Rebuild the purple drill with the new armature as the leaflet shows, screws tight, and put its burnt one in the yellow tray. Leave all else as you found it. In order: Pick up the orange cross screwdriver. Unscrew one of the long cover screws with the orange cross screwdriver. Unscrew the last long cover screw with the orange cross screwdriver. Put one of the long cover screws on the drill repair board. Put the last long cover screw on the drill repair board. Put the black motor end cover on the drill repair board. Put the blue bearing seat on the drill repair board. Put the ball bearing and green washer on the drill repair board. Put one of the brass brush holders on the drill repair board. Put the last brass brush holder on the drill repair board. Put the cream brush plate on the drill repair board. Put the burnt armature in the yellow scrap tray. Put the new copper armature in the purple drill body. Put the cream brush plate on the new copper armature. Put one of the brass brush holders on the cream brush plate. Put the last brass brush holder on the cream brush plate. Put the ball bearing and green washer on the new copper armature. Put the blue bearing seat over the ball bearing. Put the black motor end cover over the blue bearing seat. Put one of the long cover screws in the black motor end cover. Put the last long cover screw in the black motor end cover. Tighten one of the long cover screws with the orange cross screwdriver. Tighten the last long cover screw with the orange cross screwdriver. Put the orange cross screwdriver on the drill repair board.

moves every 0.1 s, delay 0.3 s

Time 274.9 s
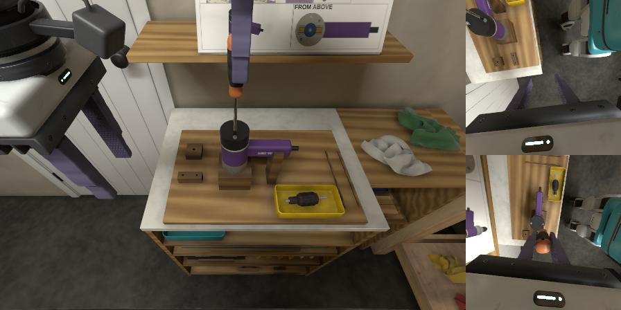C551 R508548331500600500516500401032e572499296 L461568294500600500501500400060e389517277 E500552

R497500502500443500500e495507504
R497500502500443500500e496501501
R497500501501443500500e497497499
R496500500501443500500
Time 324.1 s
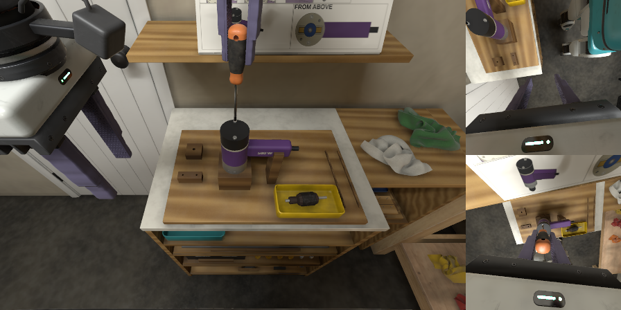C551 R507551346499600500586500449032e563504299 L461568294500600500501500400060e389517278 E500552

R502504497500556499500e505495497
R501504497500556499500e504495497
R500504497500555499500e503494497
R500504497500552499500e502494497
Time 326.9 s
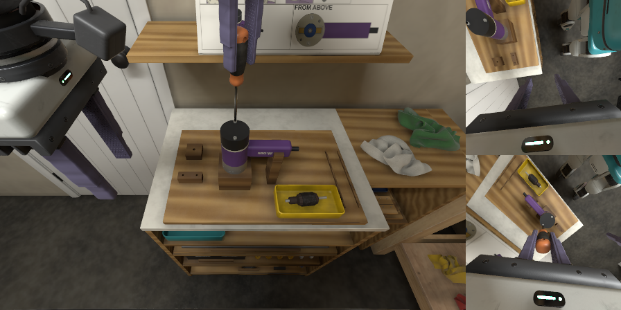C551 R507551342499600499423499436032e566498296 L461569294500600500501500400060e389517277 E500552

R504493497500452500500e503502501
R504493495500451500500e507502501
R505494492500451500500e510501501
R506494488500451500500e512501500
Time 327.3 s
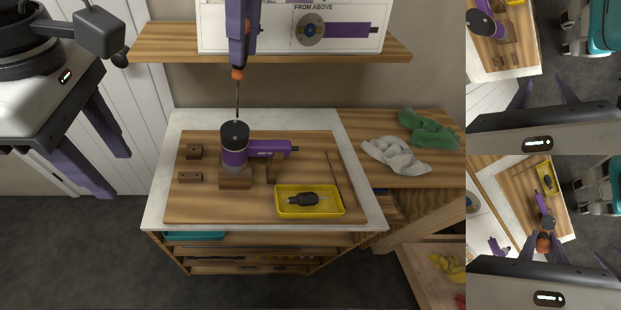C551 R509547341500600500466500406032e566497296 L461568294500600500501500400060e389517277 E500552

R506494484500450500500e514501499
R506493481500450500500e515501499
R507493478500451500500e517496496
R508495477500454499500e518493494
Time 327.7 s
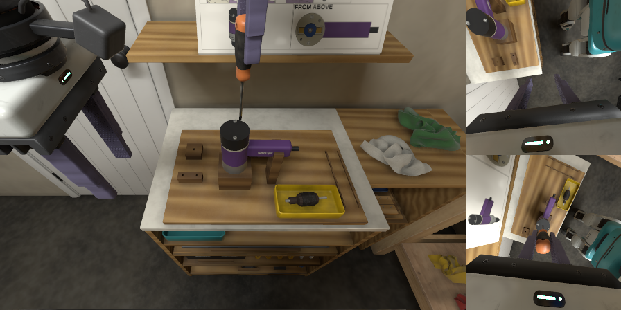C551 R511544336500600501541501409032e571498296 L461568294500600500501500400060e389517277 E500552

R511500485501470498500e517496495
R515506497504487498500e518500496
R524514503508492497500e527504495
R533519505511490496500e536507492
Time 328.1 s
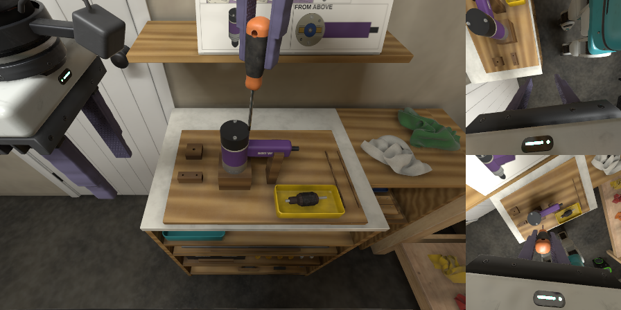C551 R515543328501600502587500451032e579496294 L461568294500600500501500400060e389517278 E500552

R540523506514488495500e543510488
R544526507516487494500e547513484
R543529509518488493500e546516482
R540531511519490493500e543521482
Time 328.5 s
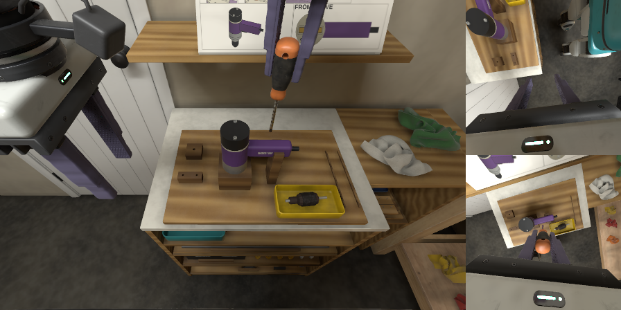C551 R529550330505598520594503466032e595499290 L461568294500600500501500400060e389517277 E500552

R537533512520492494500e540529483
R534535514521493495500e537531481
R531536516522495496500
R529536516522497496500
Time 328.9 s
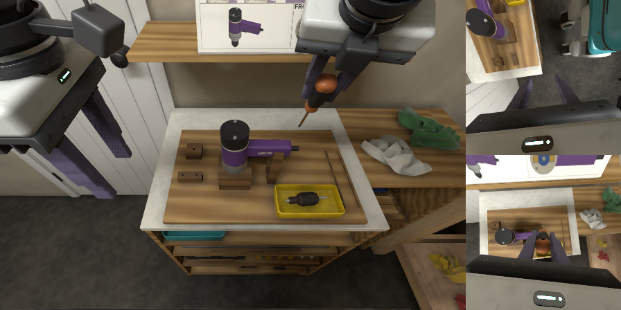C551 R547565335508586550598501482032e615509282 L461568294500600500501500400060e389517277 E500552

R526534513522497497500
R523532509521497497500
R523530504520498497500
R524528499520498498500
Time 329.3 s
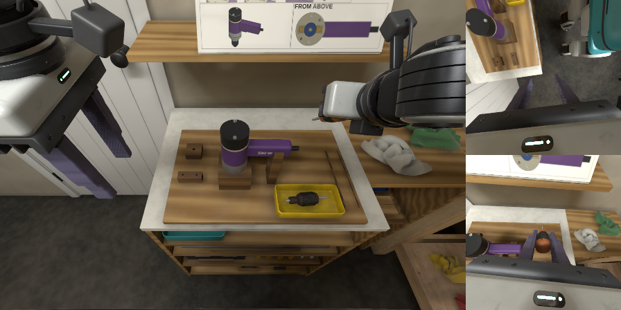C551 R560581342508564576599501489032e627524274 L461568294500600500501500400060e389517277 E500552

R523525492519497499500
R523523485519497498500e516532466
R522521479518497498500e513530464
R523519473518497499500e508523468
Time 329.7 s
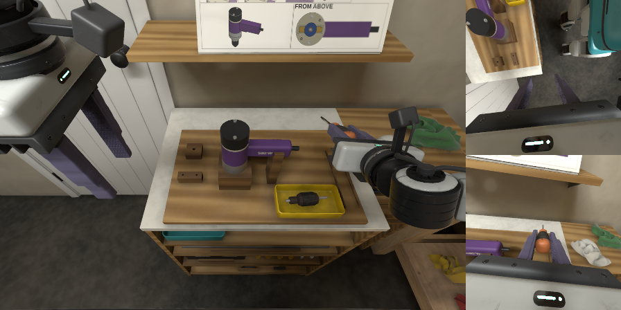C551 R571594341506539592600501493032e635539264 L461568294500600500501500400060e389517277 E500552

R521520472517496499500e505517476
R518523474515496499500e499519488
R513525483511498499500e496520498
R508527493506499499500e494521502
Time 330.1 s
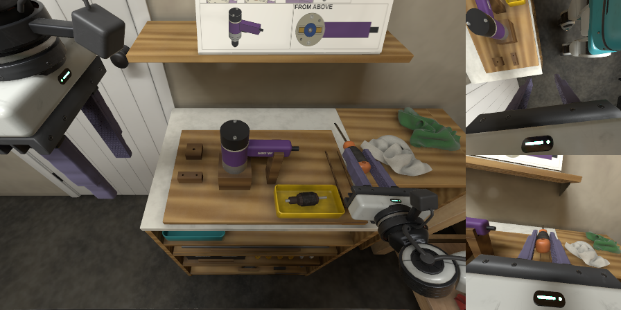C551 R581604330502513599600501498032e639550250 L461568294500600500501500400060e389517278 E500552

R504527502e492519507
R502527507499500500500e492514511
R500522506
R500516503
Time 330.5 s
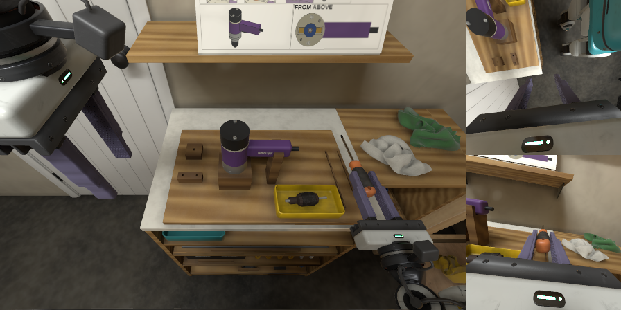C551 R586616326499501600600500501032e636559251 L461568294500600500501500400060e389517277 E500552

R500509501
hold
hold
R500501500
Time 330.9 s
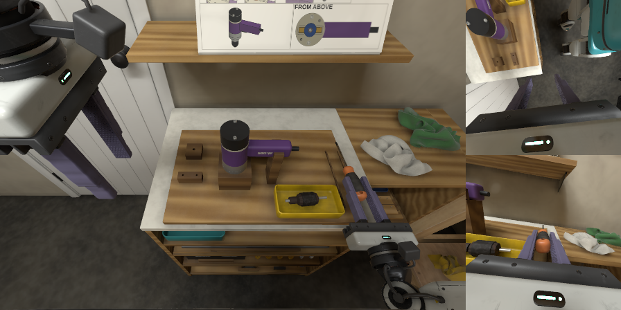C551 R586624327499503600600500501032e633564254 L461568294500600500501500400060e389517277 E500552

R500506500
R500512500
R500515500
R500515500
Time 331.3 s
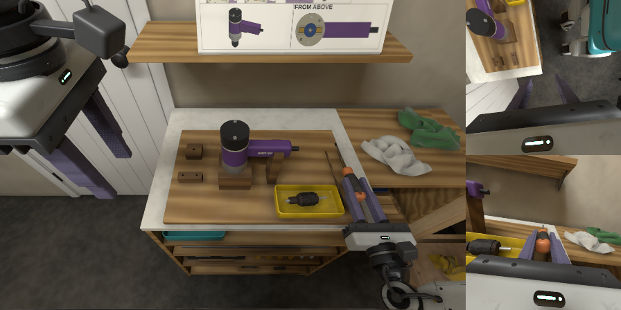C551 R586625327499503600600500501032e633564254 L461568294500600500501500400060e389517278 E500552

R500512499
R500507500
R500503500
hold
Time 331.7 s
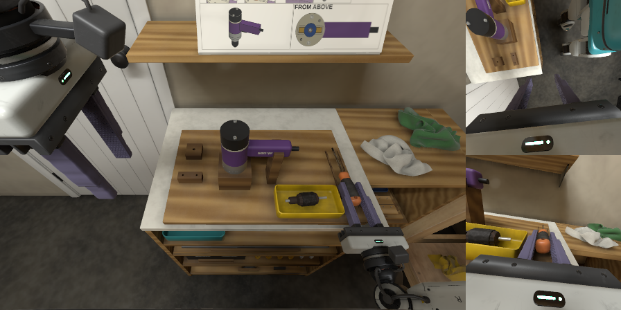C551 R586631327499503600600500501032e630569255 L461568294500600500501500400060e389517277 E500552

hold
R500501500499500500510
hold
hold
hold
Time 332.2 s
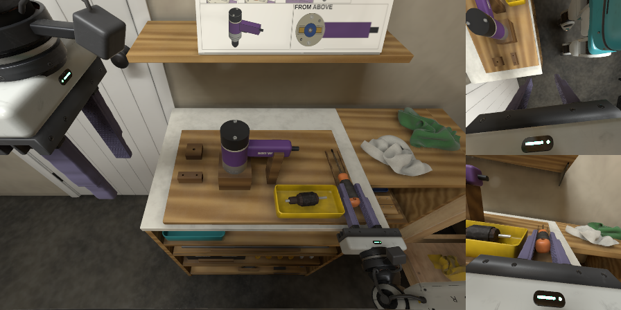C551 R586632327499503600600500501032e630569256 L461568294500600500501500400060e389517278 E500552

hold
R500500500
R500496500
R500489500
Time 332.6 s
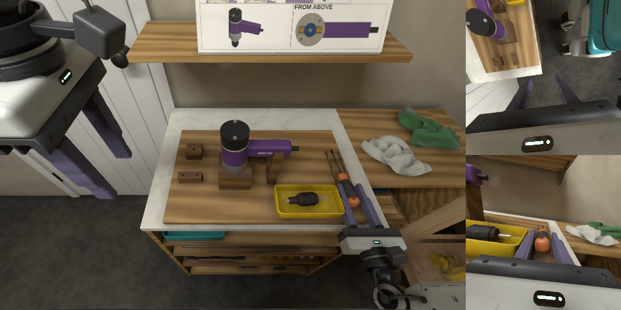C551 R586632327499503600600500501042e630569255 L461568294500600500501500400060e389517277 E500552

R500481500
R500474500
R500470495501500500528
R500470487
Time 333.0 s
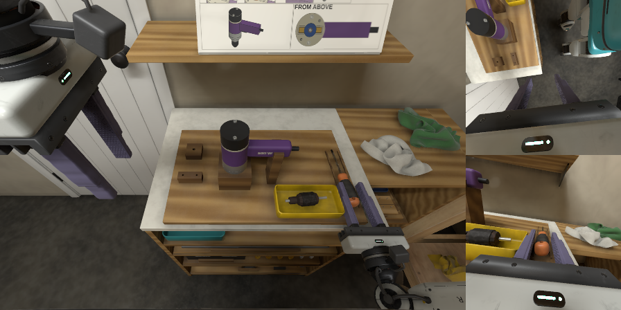C551 R586627327499504600600500501042e632566254 L461568294500600500501500400060e389517277 E500552

R500470477e511481485
R500469467502500500500
R500470464
R500473466502500500500
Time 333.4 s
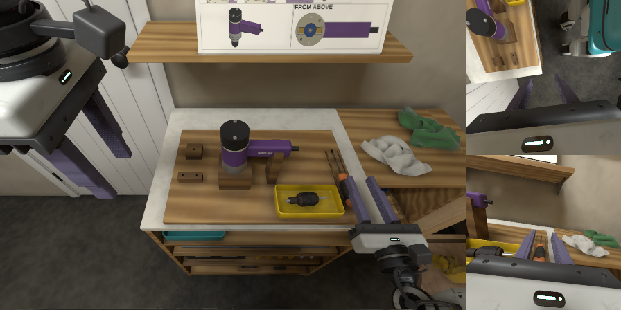C551 R586614321499503600600500501042e637557248 L461568294500600500501500400060e389517277 E500552

R500478473
R500485481502499500500
R500491489
hold
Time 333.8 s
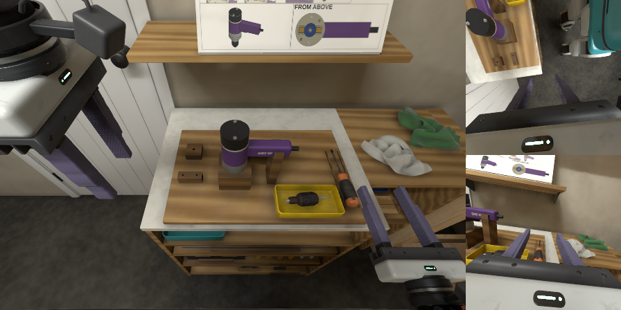C551 R586602307500502600600500500070e641550239 L461568294500600500501500400060e389517278 E500552

R500500499
hold
hold
hold
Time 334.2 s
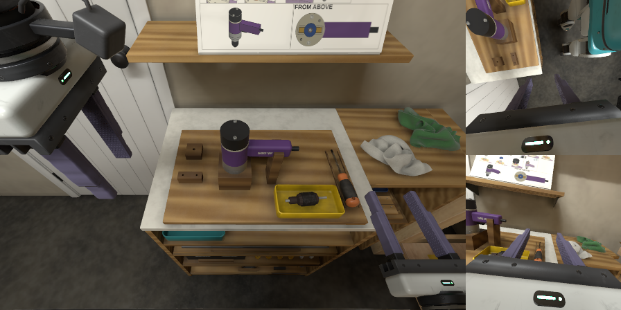C551 R586600304499500600600500501070e642549237 L461568294500600500501500400060e389517277 E500552

hold
hold
hold
hold
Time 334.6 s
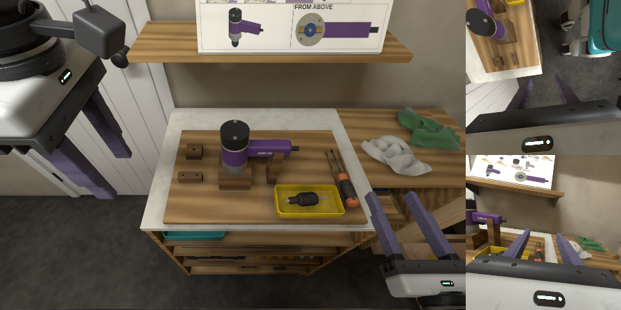C551 R586600304499500600600500501070e642549237 L461568294500600500501500400060e389517277 E500552

hold
hold
hold
hold
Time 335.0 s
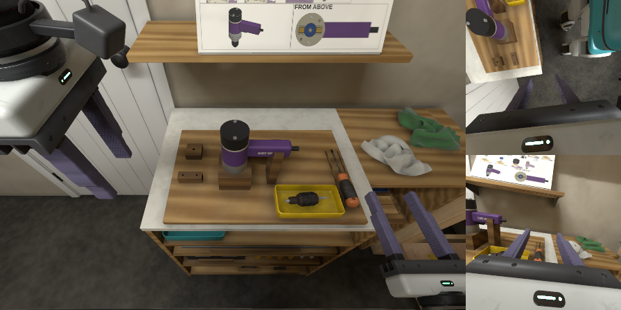C551 R586600304499500600600500501070e642549237 L461568294500600500501500400060e389517277 E500552

done
